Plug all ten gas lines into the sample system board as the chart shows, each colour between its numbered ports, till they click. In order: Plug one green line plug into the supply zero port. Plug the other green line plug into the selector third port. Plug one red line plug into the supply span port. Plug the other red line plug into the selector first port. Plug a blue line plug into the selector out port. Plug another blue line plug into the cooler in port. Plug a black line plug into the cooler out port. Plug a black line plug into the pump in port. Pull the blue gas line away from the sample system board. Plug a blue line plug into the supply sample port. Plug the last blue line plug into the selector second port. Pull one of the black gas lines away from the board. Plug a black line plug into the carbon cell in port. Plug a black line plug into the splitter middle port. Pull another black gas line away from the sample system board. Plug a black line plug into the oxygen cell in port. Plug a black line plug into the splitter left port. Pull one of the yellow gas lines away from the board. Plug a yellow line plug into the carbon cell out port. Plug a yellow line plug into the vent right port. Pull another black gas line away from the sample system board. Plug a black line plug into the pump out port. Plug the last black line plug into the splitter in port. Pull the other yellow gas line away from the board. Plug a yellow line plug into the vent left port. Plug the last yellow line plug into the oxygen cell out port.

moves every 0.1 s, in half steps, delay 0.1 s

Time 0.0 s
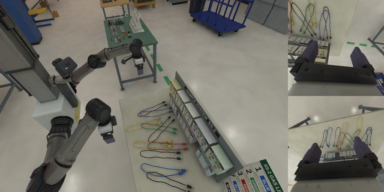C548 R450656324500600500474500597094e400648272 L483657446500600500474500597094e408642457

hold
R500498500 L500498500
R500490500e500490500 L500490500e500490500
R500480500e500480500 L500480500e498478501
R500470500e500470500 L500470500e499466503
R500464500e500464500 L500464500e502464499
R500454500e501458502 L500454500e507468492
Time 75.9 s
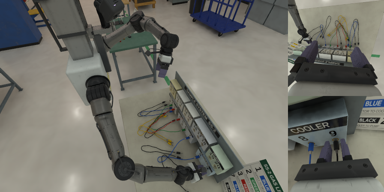C548 R578741300585547523526500404028e465684292 L517633403472592471492528596094e488591488

hold
hold
hold
hold
hold
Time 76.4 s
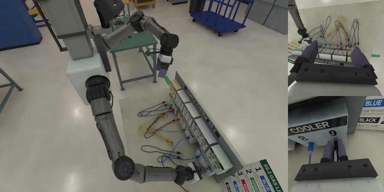C548 R578742300585547523526500403015e465684292 L517633403472592471492528596094e488591488

R503500501
R512496505
R523494508
R530492508
R533490509
R535488510
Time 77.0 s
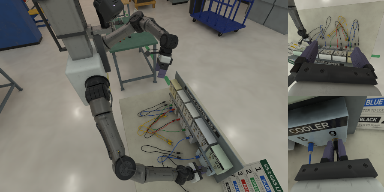C548 R578742300584549523526500404015e467682292 L516634403472591471492528596094e488591488

R534488508
R524490505
R507494501
R504496500
hold
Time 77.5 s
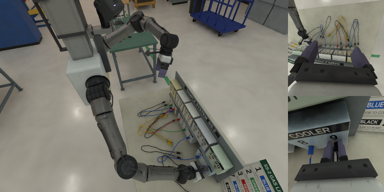C548 R580741301585548523526500404014e468683293 L516633404472592471492528596094e488591488

hold
R502498499500500500500
hold
hold
hold
R500500500500500500500
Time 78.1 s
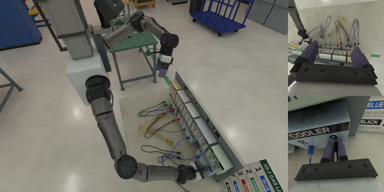C548 R580741301585548523526500404014e468683293 L517633404472592471492528596094e488591488

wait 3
R499500498500500500510
R499500498500500500507
hold
hold
R501500502500500500506
R497490499
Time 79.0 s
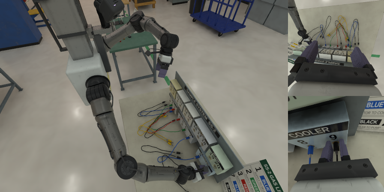C548 R580741301585548523526500404021e468683293 L517633403472592471492528596094e488591488

R491476496501500497500
R482468489501508497500
R474470487500518500500
R470482480500528500500
R468498472500534500500
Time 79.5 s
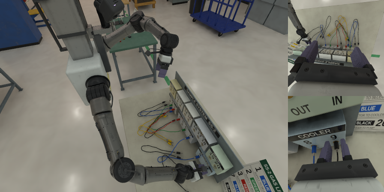C548 R577736300586547518520500402027e465674286 L516633404472592471492528596094e488591488

R464512470500536500500
R464516470500536500500
R464518470500538500500
R463518471500538500500
R463518471500538500500
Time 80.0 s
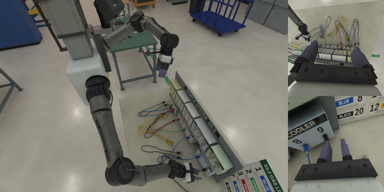C548 R567738292588547489487500401027e466664282 L517633403472592471492528596094e488591488

R464516470500536500500
R465518471500536500500
R464518472498538501500
R464520472498538501500
R464520472500536500500
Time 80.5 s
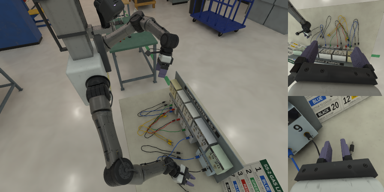C548 R557742284579547460455500411027e464666282 L517633403472592471492528596094e488591488

R466522473500534500500
R469524474500532500500
R479530480500524500500
R491534484
R500526491
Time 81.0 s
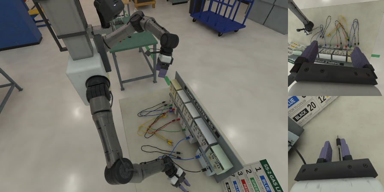C548 R549749278564547439431500428027e463672284 L517633404472592471492528596094e488591488

R501512497
hold
hold
hold
hold
R509506492
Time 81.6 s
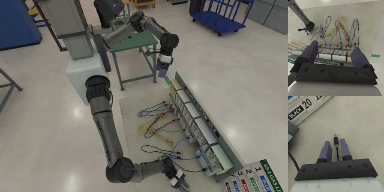C548 R549752277563547438430500428027e463675286 L517633403472592471492528596094e488591488

R517514486500498500500
R523518480
R521520481
R514514488
R505508497
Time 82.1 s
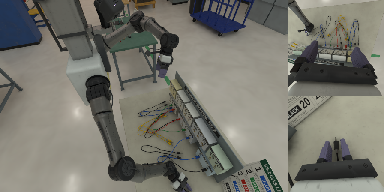C548 R553756273564547439431500428027e465678289 L517633403472592471492528596094e488591488

hold
hold
R500500500500498500472
hold
hold
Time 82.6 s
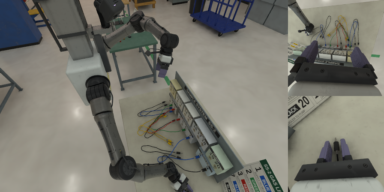C548 R554757272564547439431500427027e466679289 L517633403472592471492528596094e488591488

hold
hold
hold
R500498500
R499486503
R498472505500498500500
